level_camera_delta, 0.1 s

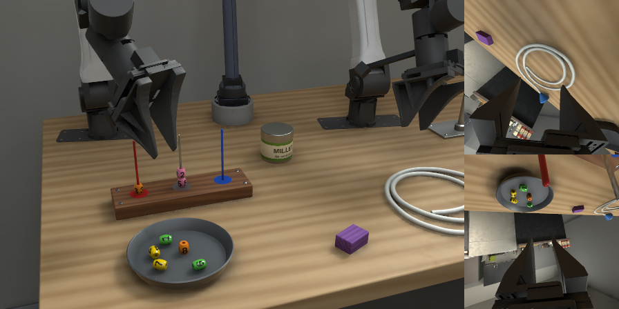R -106 328 683, 56 63 -54, 68 2 74, 34. L 329 367 865, 4 84 -53, 68 37 63, 75. Camera 1277, 0 45 89, 100 1 0

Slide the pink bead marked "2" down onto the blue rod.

R499487531498515497500 L500500500
